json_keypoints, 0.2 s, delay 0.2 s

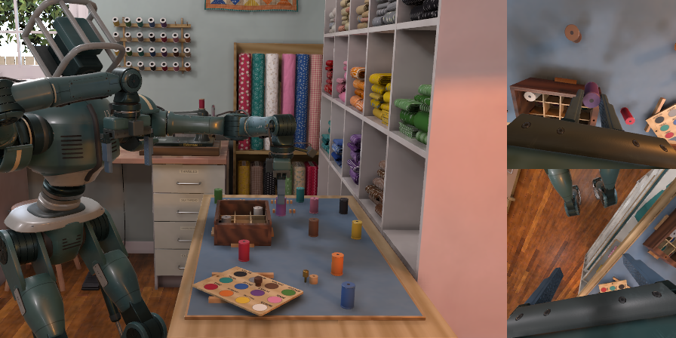R 351 -39 267, 0 0 -100, 0 100 0, 110. L 547 334 140, 0 0 -100, 61 -79 0, 29. Base. Camera 1464 -849 560, -64 74 -22, 75 66 1
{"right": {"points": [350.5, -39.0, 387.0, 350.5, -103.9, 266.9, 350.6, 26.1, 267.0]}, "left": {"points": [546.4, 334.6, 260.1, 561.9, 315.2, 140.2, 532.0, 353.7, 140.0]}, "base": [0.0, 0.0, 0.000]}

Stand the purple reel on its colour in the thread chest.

{"right": {"points": [350.5, -39.0, 387.1, 350.5, -103.9, 267.0, 350.6, 26.1, 267.1]}, "left": {"points": [478.9, 336.6, 305.5, 485.3, 328.4, 185.6, 472.2, 344.0, 185.5]}, "base": [0.2, -0.1, 0.000]}
